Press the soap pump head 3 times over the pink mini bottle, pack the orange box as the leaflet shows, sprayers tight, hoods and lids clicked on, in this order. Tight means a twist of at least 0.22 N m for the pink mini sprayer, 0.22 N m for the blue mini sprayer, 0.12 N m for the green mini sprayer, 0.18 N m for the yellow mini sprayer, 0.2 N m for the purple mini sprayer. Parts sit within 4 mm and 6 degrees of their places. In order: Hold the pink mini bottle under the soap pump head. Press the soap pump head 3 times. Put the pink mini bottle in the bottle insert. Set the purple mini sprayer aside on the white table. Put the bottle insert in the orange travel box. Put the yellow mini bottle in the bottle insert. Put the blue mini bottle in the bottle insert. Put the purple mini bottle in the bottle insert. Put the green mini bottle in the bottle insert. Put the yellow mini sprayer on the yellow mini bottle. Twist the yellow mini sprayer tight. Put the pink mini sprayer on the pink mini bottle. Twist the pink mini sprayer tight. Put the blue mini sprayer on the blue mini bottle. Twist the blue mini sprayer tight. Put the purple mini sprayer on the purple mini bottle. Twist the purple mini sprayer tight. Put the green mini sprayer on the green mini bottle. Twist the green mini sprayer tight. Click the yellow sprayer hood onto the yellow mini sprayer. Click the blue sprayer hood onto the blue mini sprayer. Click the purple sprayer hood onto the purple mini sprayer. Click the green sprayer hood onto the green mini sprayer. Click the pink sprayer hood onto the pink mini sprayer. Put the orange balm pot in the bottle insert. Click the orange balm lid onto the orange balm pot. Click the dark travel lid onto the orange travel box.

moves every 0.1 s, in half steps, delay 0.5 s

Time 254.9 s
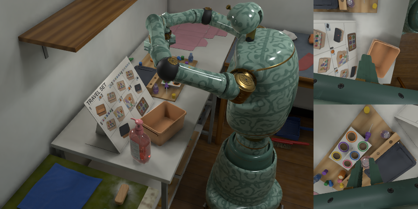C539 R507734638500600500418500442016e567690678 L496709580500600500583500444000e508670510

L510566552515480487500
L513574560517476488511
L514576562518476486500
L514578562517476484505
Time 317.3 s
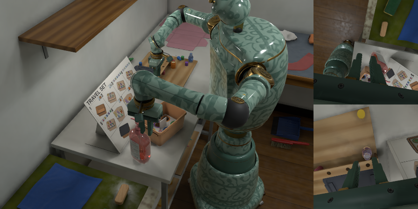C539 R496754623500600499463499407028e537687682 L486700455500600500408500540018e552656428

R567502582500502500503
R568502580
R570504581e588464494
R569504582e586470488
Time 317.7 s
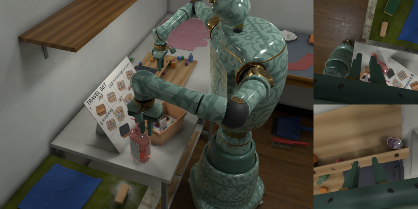C539 R503755647500600499463499407028e561678691 L486700455500600500408500540018e552656428

R567502582e577474484
R567502582e571476481
R568502580e566480479
R570504581e560486478
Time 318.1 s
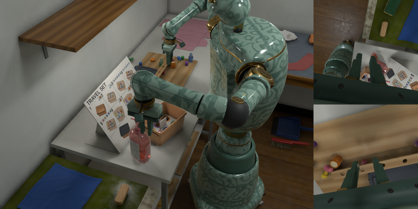C539 R516756663500600499462499407031e576670692 L486700455500600500408500540018e552656428

R567504582e554492480
R560502574e544498483
R553502561
R537502543
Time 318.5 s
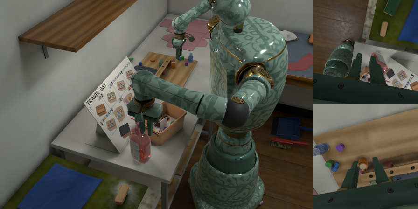C539 R531756681500600499462499407031e594664689 L486700455500600500408500540018e552656428

R523500527
R511500514
hold
hold
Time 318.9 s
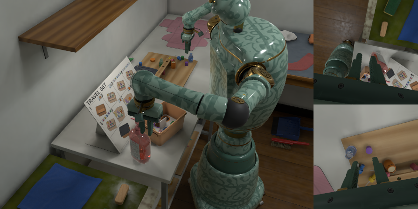C539 R546757698500600499462499407031e605662684 L486700455500600500408500540018e552656428

hold
hold
hold
hold
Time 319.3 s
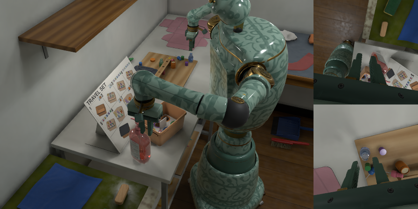C539 R552758704500600499462499407031e608662683 L486700455500600500408500540018e552656428

R498500499
hold
R500498500
hold
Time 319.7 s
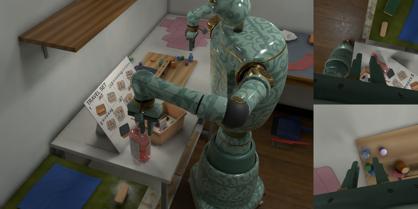C539 R552758704500600499462500407031e608662683 L486700455500600500408500540018e552656428

hold
R500504500
R501512503
R501520503
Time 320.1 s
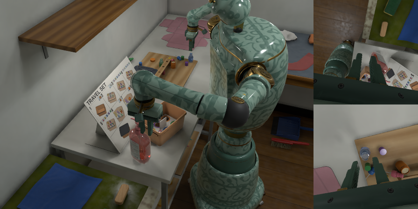C539 R551758704500600499462500407031e608662683 L486700455500600500408500540018e552656428

R499526502
R499532502e495522506
R499532502e493518505
R500526500e493514505
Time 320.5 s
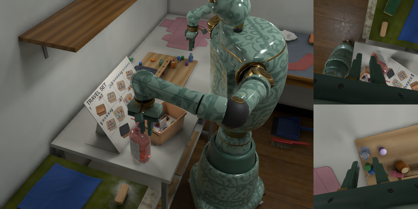C539 R551758704500600499462500407031e608663683 L486700455500600500408500540018e552656428

R502520501e494508504
R502514501
hold
R500502500
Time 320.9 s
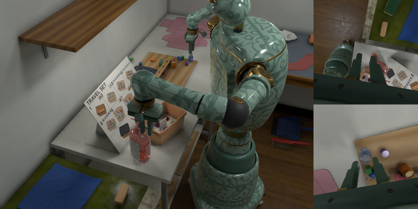C539 R551764705501600499462500407031e606666684 L486700455500600500408500540018e552656428

R501500498502502501469
hold
R500500500500500500500
hold
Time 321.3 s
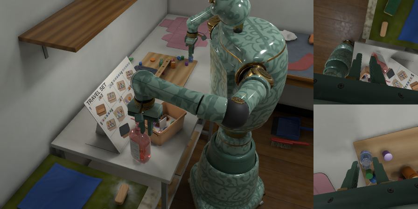C539 R552769705501600499462500407031e604668685 L486700455500600500408500540018e552656428

hold
hold
R500490500
R500476500
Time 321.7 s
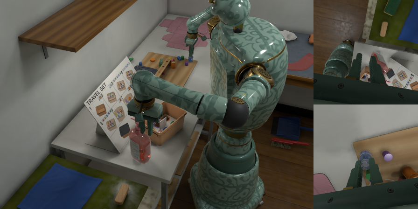C539 R551769705500600500462500408016e604668685 L486700455500600500408500540018e552656428

R495460496
R489450486
R474450472e502482496
R458456458e490486502
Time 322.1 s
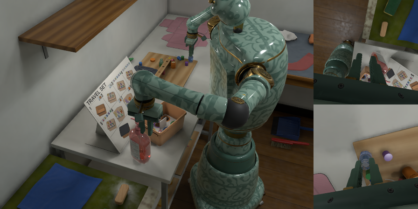C539 R551769705500600500462500408016e604668685 L486700455500600500408500540018e552656428

R441468442e472492511
R429478430498498499500
R425484426
R426484424
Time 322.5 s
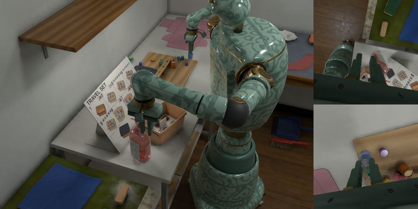C539 R549760703500600500462500408016e606663684 L486700455500600500408500540018e552656428

R426484424e435518519
R425484426e431528518
R423484425e423532516
R426484424e419534512
